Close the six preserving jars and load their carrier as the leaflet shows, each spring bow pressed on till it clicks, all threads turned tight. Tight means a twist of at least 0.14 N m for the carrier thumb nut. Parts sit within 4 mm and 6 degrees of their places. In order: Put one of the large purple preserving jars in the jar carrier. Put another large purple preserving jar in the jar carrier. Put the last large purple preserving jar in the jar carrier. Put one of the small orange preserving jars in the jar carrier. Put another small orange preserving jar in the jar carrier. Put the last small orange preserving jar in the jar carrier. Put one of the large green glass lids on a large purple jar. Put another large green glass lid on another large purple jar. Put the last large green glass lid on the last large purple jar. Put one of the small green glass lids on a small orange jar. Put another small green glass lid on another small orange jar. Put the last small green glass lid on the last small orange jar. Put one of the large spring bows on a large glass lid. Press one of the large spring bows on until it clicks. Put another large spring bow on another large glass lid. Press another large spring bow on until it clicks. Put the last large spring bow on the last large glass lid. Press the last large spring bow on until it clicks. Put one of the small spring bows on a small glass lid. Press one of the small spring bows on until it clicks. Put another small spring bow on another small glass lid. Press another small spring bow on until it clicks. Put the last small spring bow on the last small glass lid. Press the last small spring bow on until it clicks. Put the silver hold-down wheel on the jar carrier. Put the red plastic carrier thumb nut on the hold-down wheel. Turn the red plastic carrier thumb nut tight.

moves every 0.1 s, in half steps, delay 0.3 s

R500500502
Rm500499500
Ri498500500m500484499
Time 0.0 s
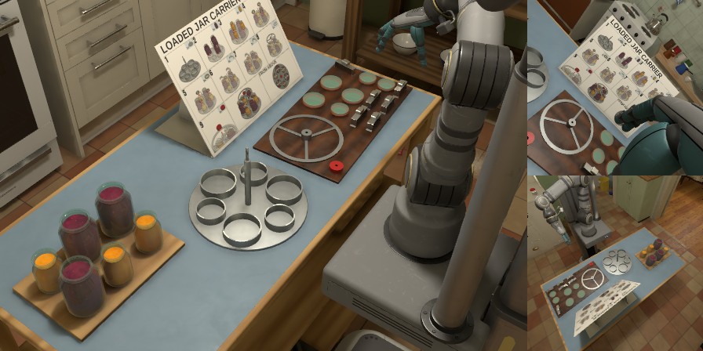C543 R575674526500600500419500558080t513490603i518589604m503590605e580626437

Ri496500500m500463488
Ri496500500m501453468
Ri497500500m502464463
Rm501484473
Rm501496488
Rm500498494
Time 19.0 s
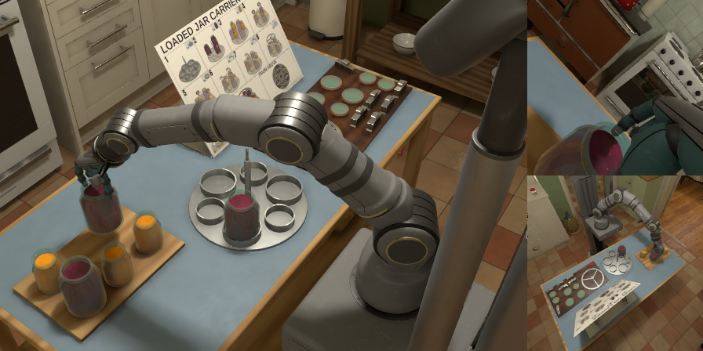C543 R424715471500600500419500559035t513507605i513572606m505537554e516643430

R619494586500496500500
R624496579500486500500
R629496571500478500500
R632496566500472498500
R630498562500474498500
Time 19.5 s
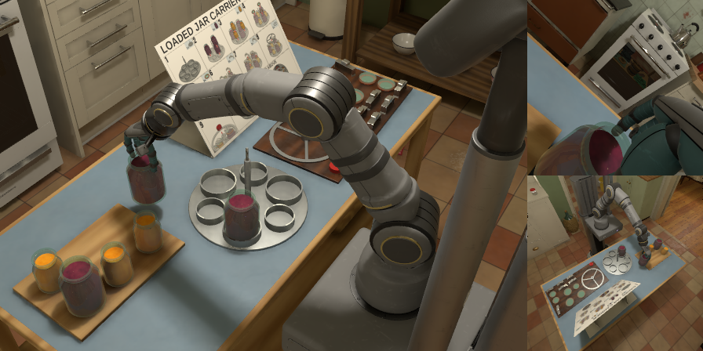C543 R445714491500600500425500567036t513507605i513572606m505538552e526636436

R625502559500476500500
R604514550500484500500
R572530535500490500500
R540534520
R517526511
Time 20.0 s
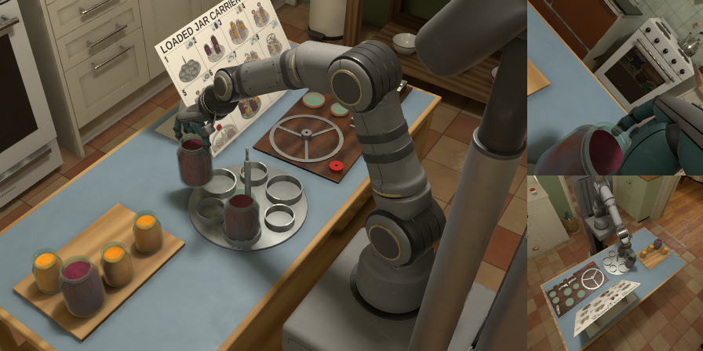C543 R467715503500600500417500555036t513507605i513572606m505538552e543631445

R505512505
hold
hold
hold
R500500500502500500500
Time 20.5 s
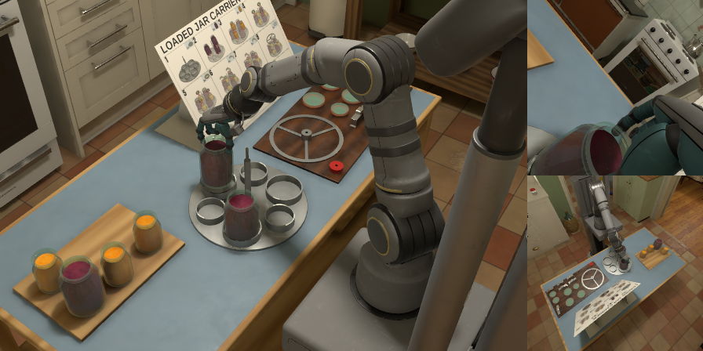C543 R479720509500600500413500550036t513507605i513572606m505538552e548632449

R500506500
R500516500
R500526500502500500500
R500530500
R500530500t503522497i501477497
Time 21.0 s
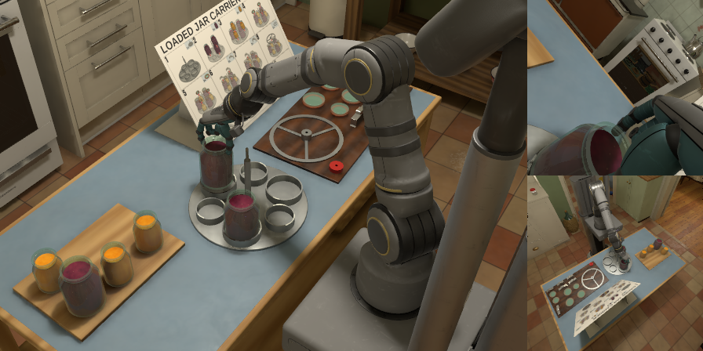C543 R478721509500600500413500550036t513507605i513572606m505538552e547632450

R500520500
hold
R502502500
hold
Rt500522497
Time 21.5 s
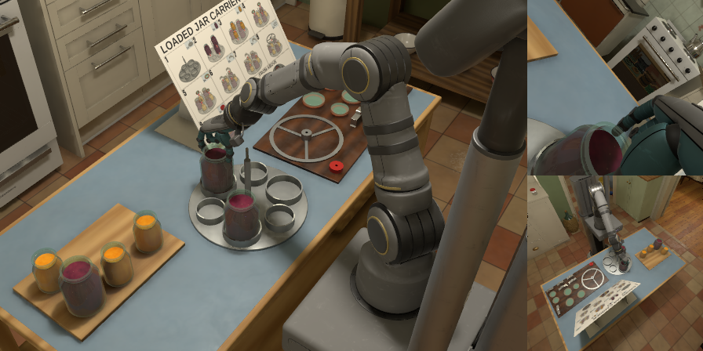C543 R478727509500600501413499550036t514507605i513572606m505538552e547633453

hold
R500500500t500511499i501488499
R500498500500498500500t501500500i500499500
Rt500499500i500501500
R500498500500500500500t500499500i500502500
Rt500498500i500502500
Rt500498500i500502500
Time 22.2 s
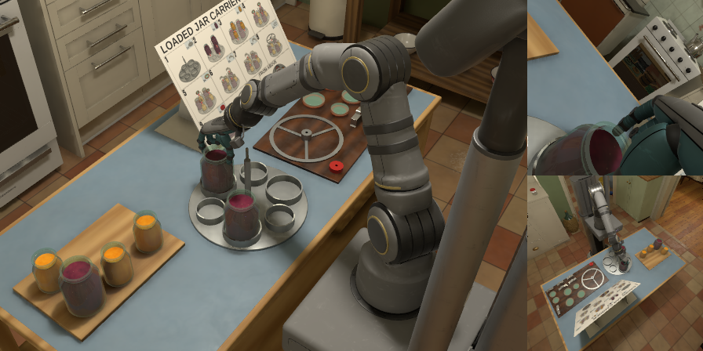C543 R479727509500600501413499550038t515505605i513573605m505538552e547634453

R500486500t499492500i500508500m500499504
R499462496i500507500m500498506
R483450475t498495500i500504500m500499507
R458456441m500500505
R432474409m500500504
